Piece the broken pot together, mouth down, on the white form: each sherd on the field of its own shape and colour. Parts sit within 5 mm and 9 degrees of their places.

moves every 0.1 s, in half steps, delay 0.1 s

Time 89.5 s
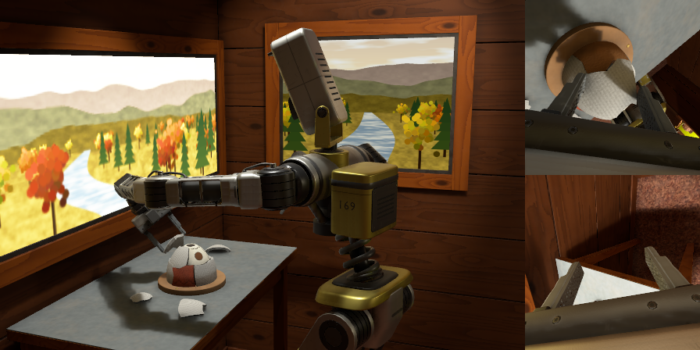C510 R507626779454582534586551491083e601590741 L434627671560580502574444536069e438574609

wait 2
L502504497500502500500
L507508495501502503500
L511514493500502504500
L515518490500504504500
L515516490
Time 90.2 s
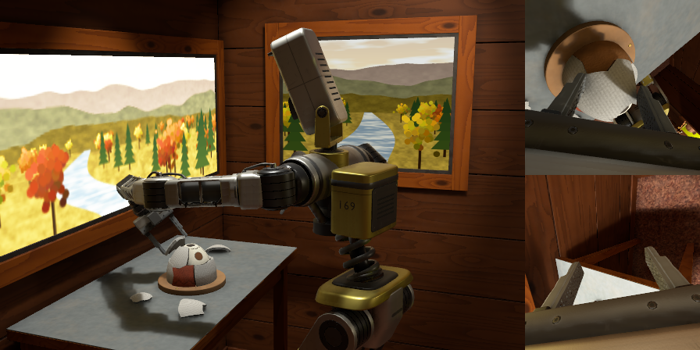C510 R507626779454582534586551491083e601590741 L435629670558581501576445535069e437575607

L511512493
L506508497
L504504498
L501502498
L501502498499500502514
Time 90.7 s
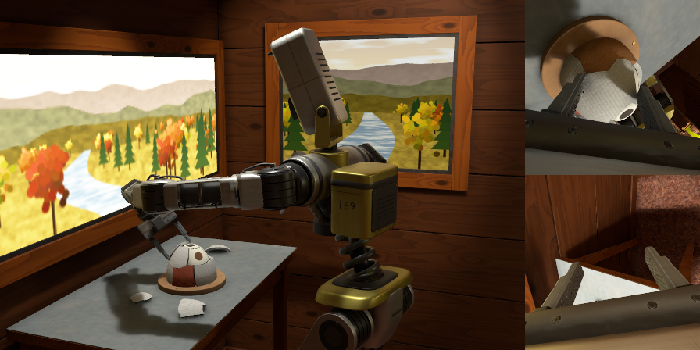C510 R507626779454582534586551491083e601590741 L438632669557582500577446534069e437576604

hold
L500502500500500500500
hold
hold
hold
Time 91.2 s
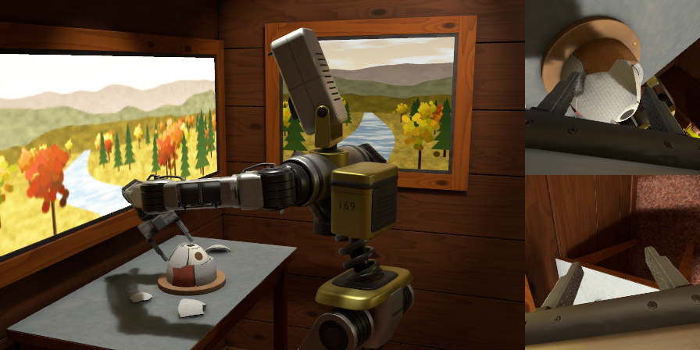C510 R507626779454582534586551491083e601590741 L438632669557582500577447534083e437576604

R494502494496500502525 L495492501
R486506488490502501500 L489484503
R475510479484502500500 L480476502501498503500
R465512468478502499500 L472472500501498505500
R458514460472504500500 L463470493501494510500
R451518456468504500500 L459472483503490515500
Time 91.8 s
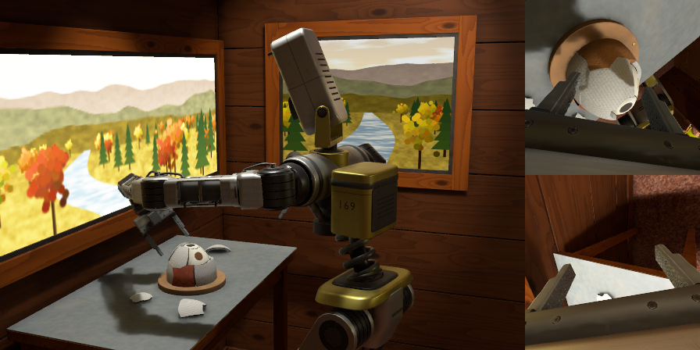C510 R503627775454585527585550486108e595593742 L435628669556583501578447535083e437573605

R449518452466504499500 L457476471503486523500
R449518452467504497500 L459482463505484528500
R451518453468504495500 L459486458506482529500
R451516453468504495500 L458486457506482529500e498474427
R451516453466504495500 L456486456506480529500e502476428
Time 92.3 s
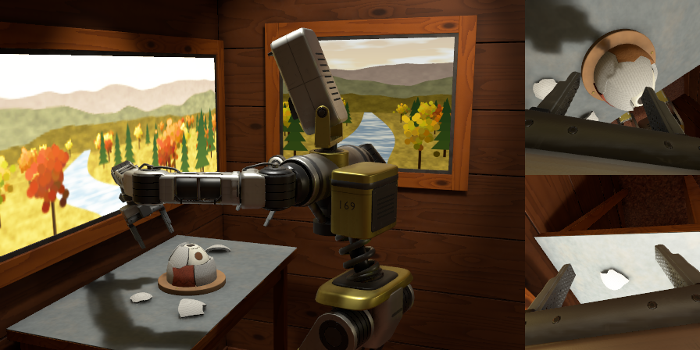C510 R488633761457590499585540466108e579600742 L422621661535593511582464544083e434567590

R451516453466504495500 L457484459509480528500e506482430
R451514453469506494500 L457484459509482528500
R451516453468506491500 L458486457509482528500
R451514453468504491500 L458484457511480529500
R452514454468502491500 L456482456512480528500
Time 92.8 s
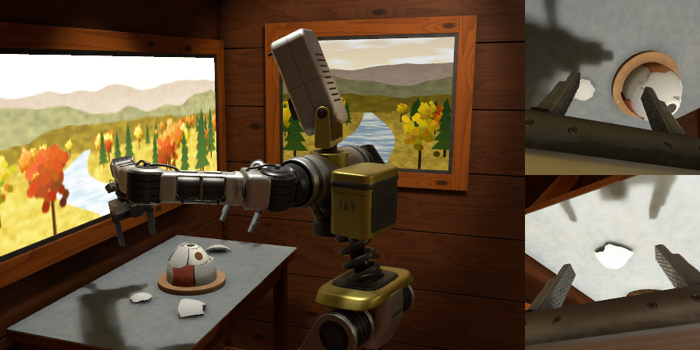C510 R474637748462588472585522452108e561603739 L410617649505597523581483557083e436562571

R457512459473504491500 L456480456512480528500
R464510466477504492500 L458482457512482528500
R474508476483502493500 L458482457513482526500
R483504486490500497500 L458480457513482526500
R492502493497500498500 L463482460512484523500
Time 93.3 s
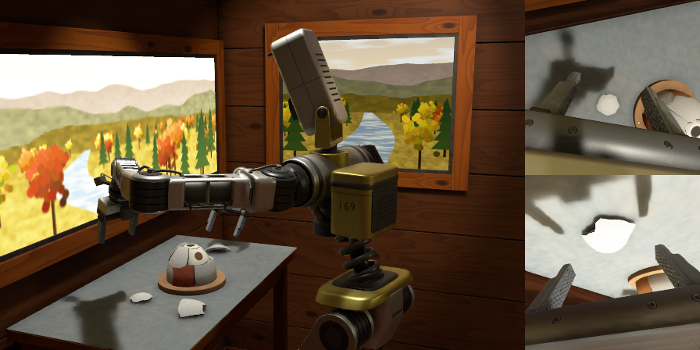C510 R463640738468582452585502447108e546601734 L398612637474591532571495570083e442563554

L471486467511486520500
L479490476508490514500
L486494485504494509500
L492498493
hold
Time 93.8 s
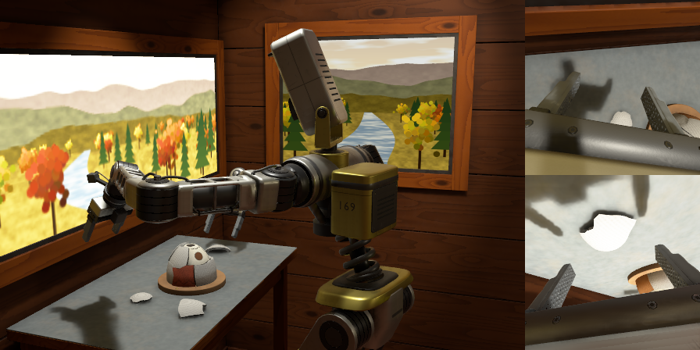C510 R462640737469581451585500447108e544601733 L391608629456582536563500577083e447565545

L500500500500500500500
hold
R500502500
R500510500
R500522500
R501538498
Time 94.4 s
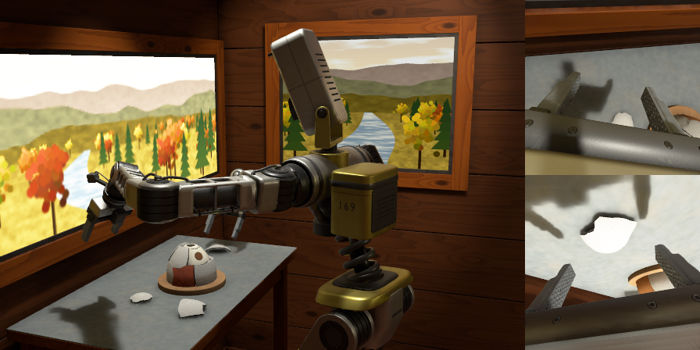C510 R463642737469581451585500447108e544601733 L391608629455582536563500578083e447565545

R501546498
R500542500500502500500
R500532500
R500520500
R500510500
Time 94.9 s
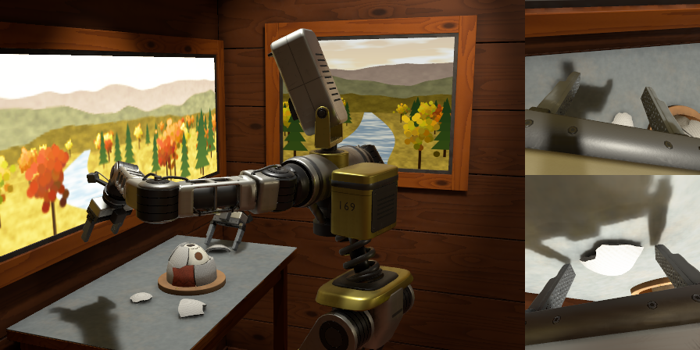C510 R463652737469581451584500446108e544604731 L391608629456582536563500578083e447565545

R500504500
R500502500
R500500500500500500460
R500500500500500500460
R500500500500500500460
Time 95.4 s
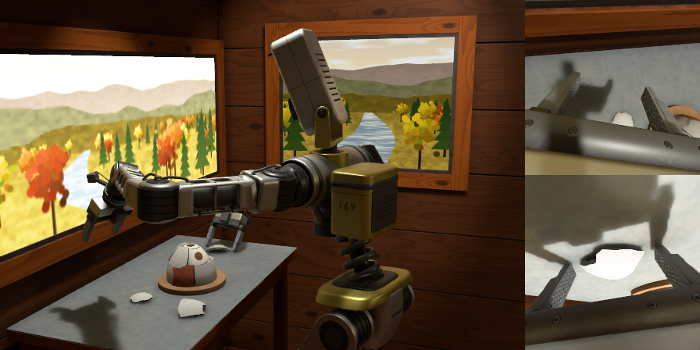C510 R463653737469581451584500446090e544605730 L391608629456582536563500578083e447565545

R500500500500500500460
R500500500500500500490
R500500500500500500490
R500500500500500500490
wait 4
R500492500
R500480500
R500460496503498502500
R502444488506496506500
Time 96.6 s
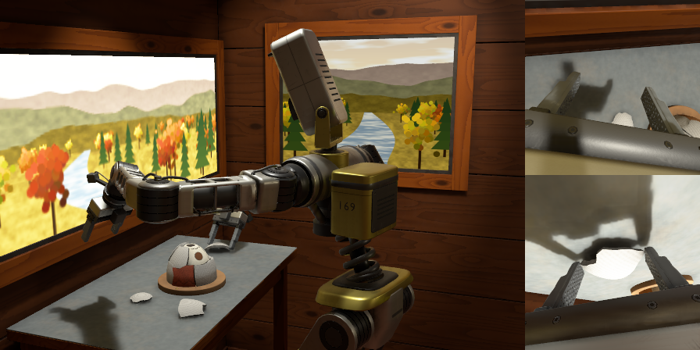C510 R463650737469582451584500446083e544604731 L391608629456582536563500578083e447565545

R508432477509494508500e530502512
R513424466513492510500
R518422453518490513500
R521424443521488516500
R524430433521486516500
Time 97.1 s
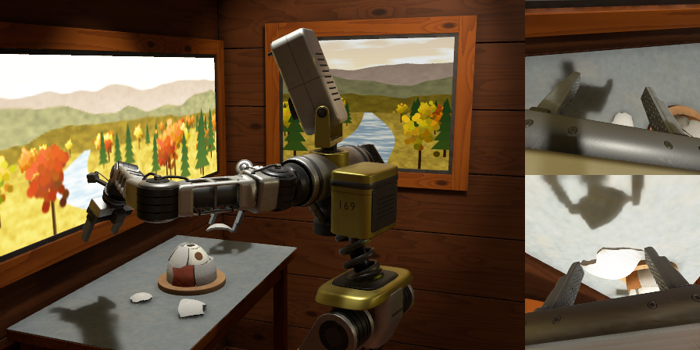C510 R466630728464584461587516453083e553604735 L391608629456582536563500578083e447565545

R526436427522486515500
R524444422524486514500
R524450417526484515500e498498499
R525460413527484513500
R520470408527484513500
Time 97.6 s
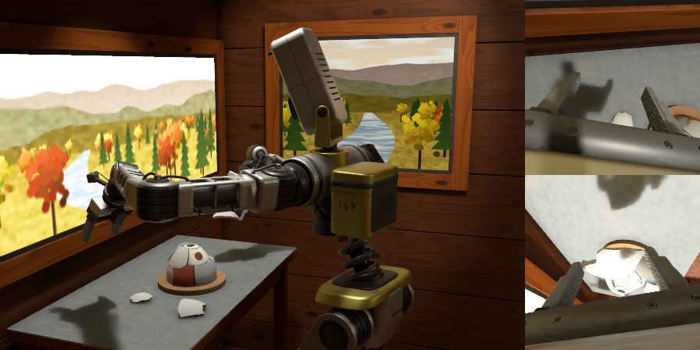C510 R473614707455586475588538472083e558603737 L391608629455582536563500578083e447565545

R515480405528484511500
R512488403529484510500
R503498403529484510500
R493508404529484510500
R482518407530486508500e418476462
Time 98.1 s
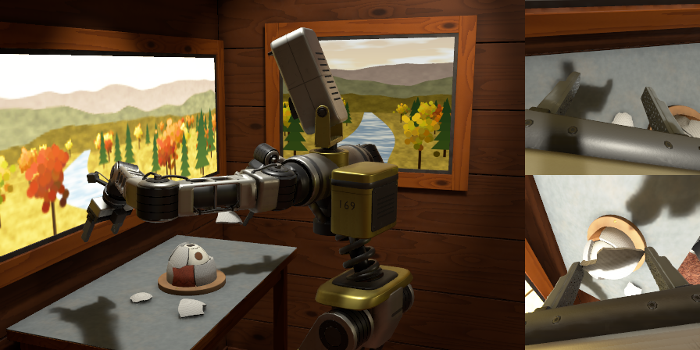C510 R476611680449586493586551498083e545601733 L391608629455582536563500578083e447565545

R472528412530486508500e416456461
R460536422529486505500e421452457
R453542429526486503500e428452449
R451542440523488504500e440466447
R455538454519490504500
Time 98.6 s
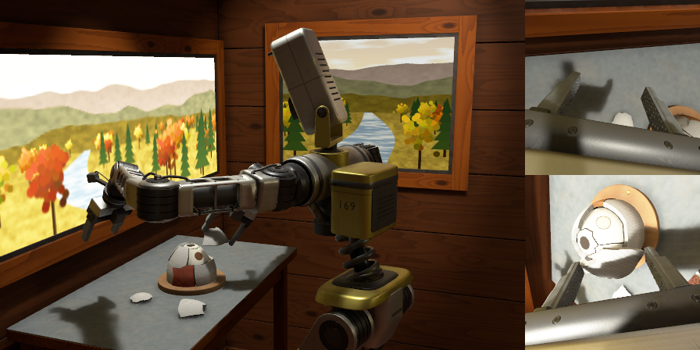C510 R466620658444582509581553523083e523591720 L391608629455582536563500578083e447565545

R465528468513494501500
R478518483507496500500
R490508494
R497502498
R500500500500500500500
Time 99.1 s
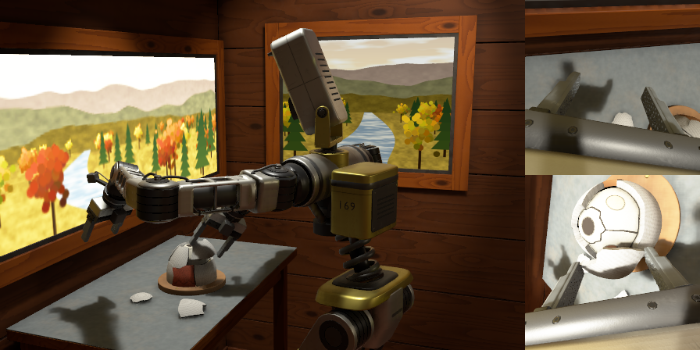C510 R459626652442581514580551532083e516589711 L391608629456582536563500578083e447565545

hold
hold
R496504502
R493510508501498503500
R491516511
R490518513499498502500
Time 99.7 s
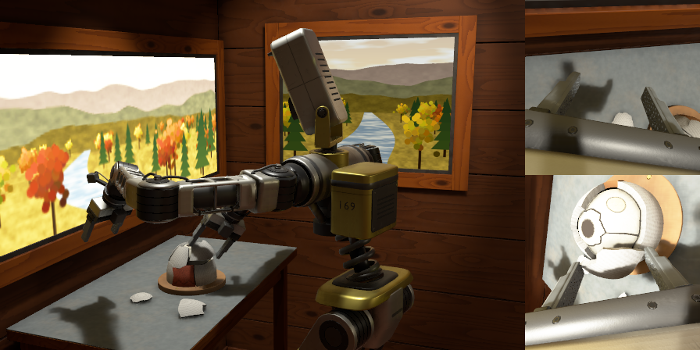C510 R458628653441580514579552533083e516589712 L391608629456582536563500578083e447565545

R490516510499498502500
R492512507
R494508506
R498504503
R499502502
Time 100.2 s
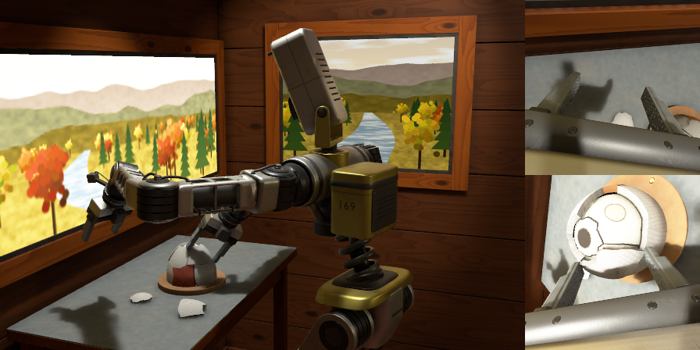C510 R456631655441579513578553533083e518591713 L391608629456582536563500578083e447565545

R500502500500500500514
hold
hold
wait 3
R504494498
R508486493
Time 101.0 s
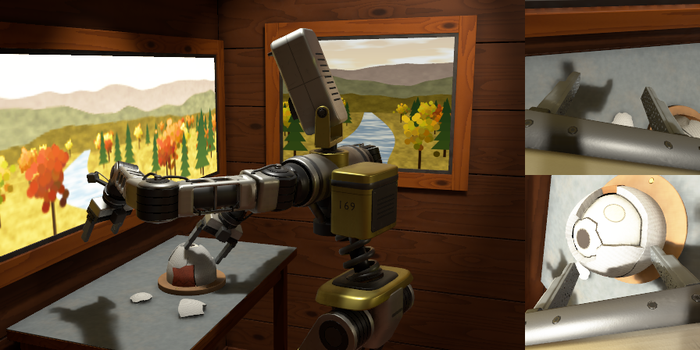C510 R456631655441579513578553533097e518591714 L391608629456582536563500578083e447565545

R513476489502498501500
R520470486503494499500
R518468485506490497500
R511470485512484495512
R503478486515478495500
